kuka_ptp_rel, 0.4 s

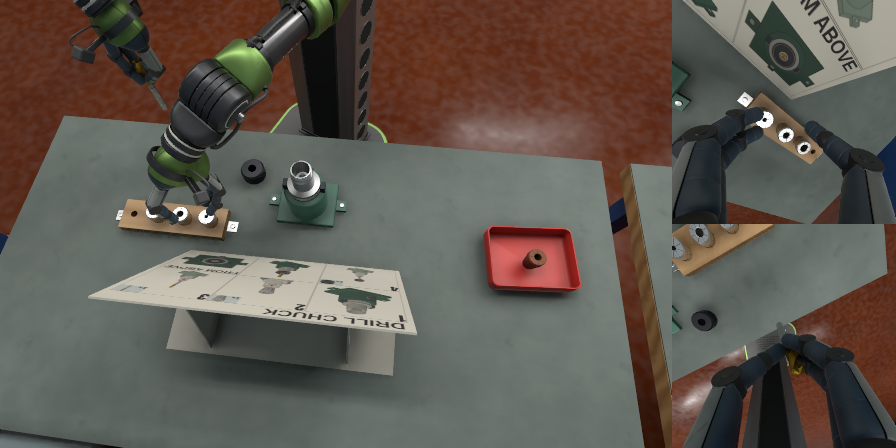R joints -23 1 112 32 -99 118, 423 -34 213, 1 -12 -99, 7 -99 12, 0, tips 0 -7 145, 12 6 146, -12 11 147. L joints -4 -1 94 23 -41 144, 578 155 128, 28 -3 -96, 85 -45 26, 45, tips 0 32 146, 12 -30 146, -12 -30 146. Torso joints 839. Base. Camera 681 542 762, -31 -22 -93, -52 85 -3

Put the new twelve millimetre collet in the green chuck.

R: PTP_REL {A1 -0.10, A2 -0.09, A3 0.16, A4 -0.05, A5 0.01, A6 0.08}
L: PTP_REL {A1 -5.73, A2 7.81, A3 -10.60, A4 -6.06, A5 -6.59, A6 8.91}
L: GRIP(45.2)
